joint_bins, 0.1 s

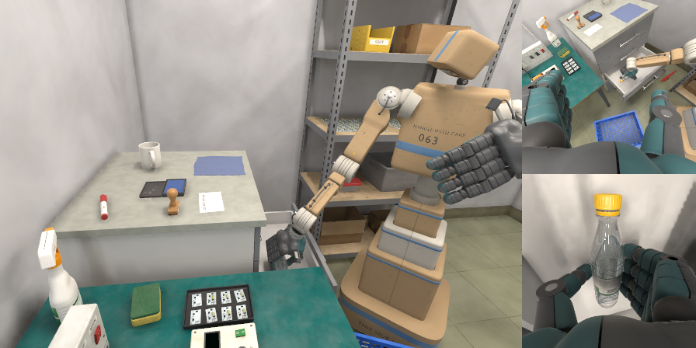R joints 30 16 45 -4 -72 49, 549 -441 517, 2 -34 -94, 68 -68 26, 52, tips 0 -43 180, 43 34 183, 14 34 183, -14 34 183, -43 34 183. L joints 56 21 95 73 -100 53, 606 26 1105, 19 -78 -59, -98 -13 -14, 156, tips 0 97 180, 43 -93 183, 14 -93 183, -14 -93 183, -43 -93 183. Torso joints 434. Camera 1381 16 1362, -75 -52 -42, -59 81 4

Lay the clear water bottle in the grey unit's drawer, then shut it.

128 128 128 128 128 128 62 128 124 128 128 130 128 128 130 128 128 130 128 128 130 128 128 128 128 128 128 128 255 128 128 128 128 128 128 128 128 128 128 128 128 128 128 128 128
